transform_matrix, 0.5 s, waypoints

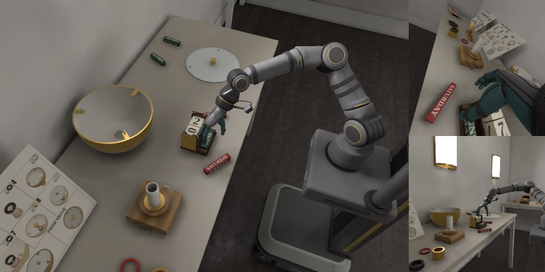R 533 155 903, -13 11 -99, 63 77 0, 62, tips 13 2 105, 17 77 106, 3 77 105. Base. Camera 379 801 1759, 17 -59 -79, -94 -34 5
matrix: -0.763 0.633 -0.129 0.533 0.624 0.774 0.110 0.155 0.169 0.004 -0.986 0.903; gripper: 0.062; thumb: 0.013 0.002 0.105; index: 0.017 0.077 0.106; middle: 0.003 0.077 0.105
base: 0.000 0.000 0.000

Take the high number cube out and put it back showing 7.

matrix: -0.264 0.958 -0.112 0.595 0.878 0.287 0.384 0.101 0.400 0.003 -0.916 0.912; index: 0.017 0.077 0.105
